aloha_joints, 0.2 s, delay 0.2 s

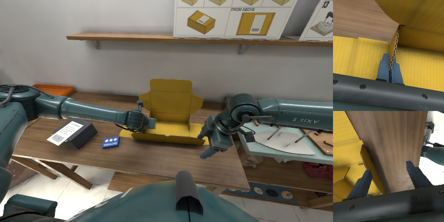R joints 94 47 -101 126 -89 66 -15, 356 -94 91, 2 29 -96, -100 -5 -3, 72. L joints 87 44 -113 117 -145 64 -89, 496 161 18, 61 -2 -79, -3 -100 0, 2. Torso joints 291. Base. Head 8 42. Camera 109 10 476, 74 10 -67, 14 -99 0
[1.512, 0.768, -1.970, 2.037, -2.524, 1.110, -1.551, 0.02, 1.647, 0.816, -1.755, 2.191, -1.555, 1.145, -0.269, 0.66, 0.291, 0.000, 0.000, 0.000, 0.138, 0.734]

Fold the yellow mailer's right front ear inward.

[1.488, 0.758, -1.986, 2.008, -2.523, 1.096, -1.551, 0.00, 1.538, 0.846, -1.805, 2.157, -1.627, 1.069, -0.336, 0.66, 0.291, 0.000, 0.000, 0.000, 0.137, 0.734]
